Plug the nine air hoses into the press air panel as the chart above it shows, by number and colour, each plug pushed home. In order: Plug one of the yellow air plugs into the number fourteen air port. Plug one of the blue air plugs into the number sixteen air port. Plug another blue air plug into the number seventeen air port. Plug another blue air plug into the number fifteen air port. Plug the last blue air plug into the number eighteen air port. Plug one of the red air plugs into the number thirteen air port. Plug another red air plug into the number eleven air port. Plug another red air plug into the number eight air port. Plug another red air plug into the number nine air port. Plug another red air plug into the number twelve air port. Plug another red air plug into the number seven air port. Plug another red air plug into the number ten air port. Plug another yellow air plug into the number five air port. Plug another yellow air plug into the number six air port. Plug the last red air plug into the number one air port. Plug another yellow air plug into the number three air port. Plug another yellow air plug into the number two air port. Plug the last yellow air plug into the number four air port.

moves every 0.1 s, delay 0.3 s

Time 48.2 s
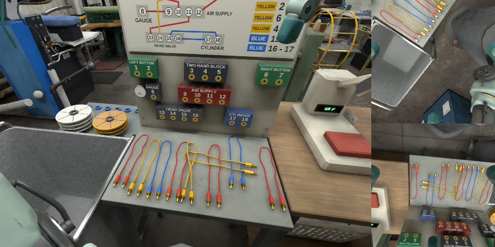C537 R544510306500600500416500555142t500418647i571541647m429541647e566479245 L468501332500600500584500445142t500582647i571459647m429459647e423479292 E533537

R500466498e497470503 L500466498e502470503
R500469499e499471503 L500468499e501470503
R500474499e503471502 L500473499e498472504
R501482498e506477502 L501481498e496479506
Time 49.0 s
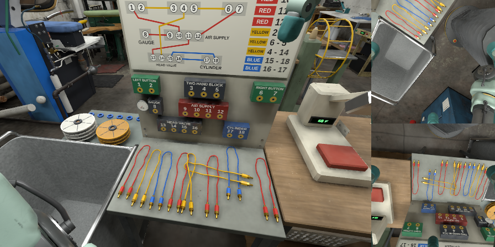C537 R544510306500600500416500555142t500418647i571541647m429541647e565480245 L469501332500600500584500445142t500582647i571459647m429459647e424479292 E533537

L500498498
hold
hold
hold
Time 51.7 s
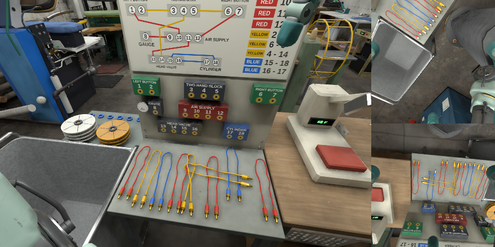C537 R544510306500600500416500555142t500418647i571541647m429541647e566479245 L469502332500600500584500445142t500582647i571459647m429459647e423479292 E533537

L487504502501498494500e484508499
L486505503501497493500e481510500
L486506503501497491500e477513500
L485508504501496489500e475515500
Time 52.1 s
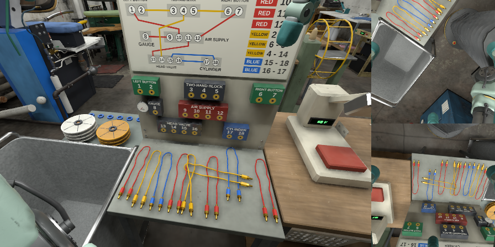C537 R544510306500600500416500555142t500418647i571541647m429541647e566479245 L466502332503600501584498446142t500582647i571459647m429459647e420480292 E533537

L485509505501496487500e472518500
L486510505501496485500e470521500
L488511506500495483500e468523501
L491512506500495481500e467527502
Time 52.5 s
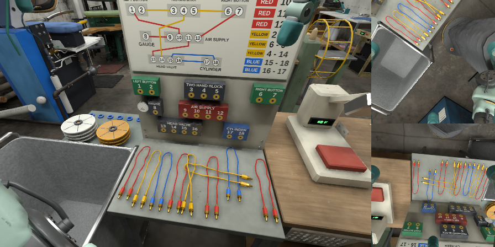C537 R544510306500600500416500555142t500418647i571541647m429541647e566479245 L462504334512599502586491449142t500582647i571459647m429459647e413484292 E533537

L495512506499494478500e466530503
L499512506498493476500e465534504
L503511505496493473500e466538505
L507508505494493470500e467541507
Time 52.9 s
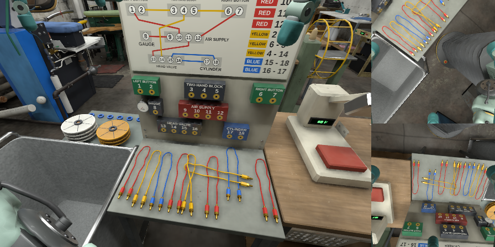C537 R544510306500600500416500555142t500418647i571541647m429541647e566479245 L459508337528596503585477453142t500582647i571459647m429459647e403491291 E533537

L512505503492493467500e468545508
L516501502489493465500e470549511
L520495500485493463500e473551513
L523490499481493461500e477554517
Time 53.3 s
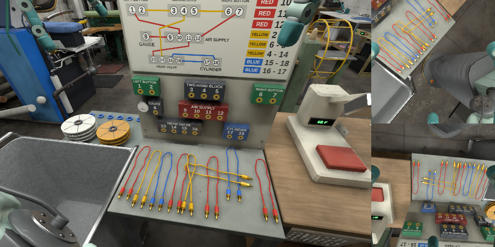C537 R544510306500600500416500555142t500418647i571541647m429541647e566479245 L460512339552585503579453460142t500582647i571459647m429459647e393501292 E533537

L525483497477494459500e481556519
L525477496473496458500e485558522
L524470495469498458500e491559526
L522465495464501458500e497559530
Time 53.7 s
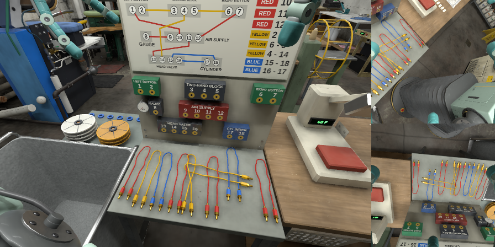C537 R544510306500600500416500555142t500418647i571541647m429541647e567479245 L466511340580560498557422474142t500582647i571459647m429459647e384516295 E533537

L520461495460505459500e503559533
L518459496455509461500e509557536
L517458498452513463500e515554538
L516459502449516466500e521551538
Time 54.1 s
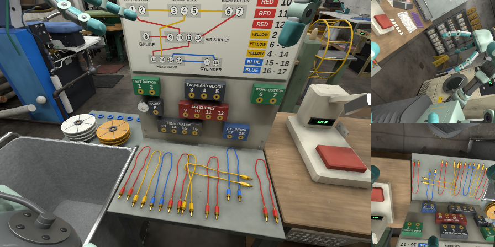C537 R544510306500600500416500555142t500418647i571541647m429541647e567479245 L474502339598518489518402504142t500582647i571459647m429459647e380534302 E533537

Re499501503 L517462507448518470500e525543538
L518468514448517475500e526535536
L522477523449514481500e523524530
L526490534451508487500e519514523
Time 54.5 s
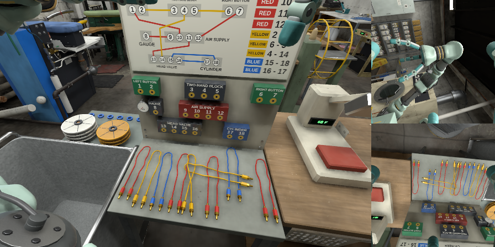C537 R544510306500600500416500555142t500418647i571541647m429541647e567479245 L479489338594471482483415550142t500582647i571459647m429459647e383550312 E533537

L529506544452502493500e512506515
L531522551453496499500e508501510
L532539553454493505500
L532554552455491510500e503497504
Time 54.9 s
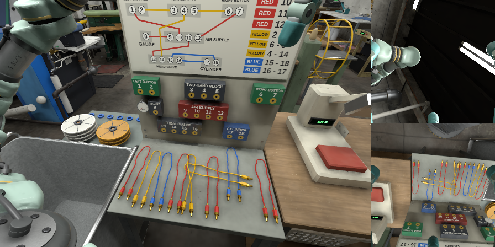C537 R544510306500600500416500555142t500418647i571541647m429541647e567479244 L484480345581442492479459589142t500582647i571459647m429459647e390558322 E533537

L531568547456491515500e501496503
Re500501503 L530581540457491519500e502495502
Re499502503 L529592530458492523500e503495503
Re498503503 L528601520459493527500e505496505
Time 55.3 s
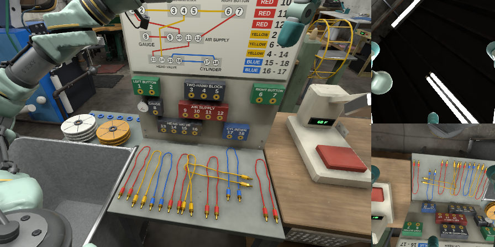C537 R544510306500600500416500555142t500418647i571541647m429541647e567479245 L494489362581447523475505597142t500582647i571459647m429459647e392559324 E533537

L528606510462495529500e510499511
Re498502503 L529608500465498532500e516499515
Re498502503 L529607491469500534500e522499520
Re498503503 L528604482472502535500e527497523
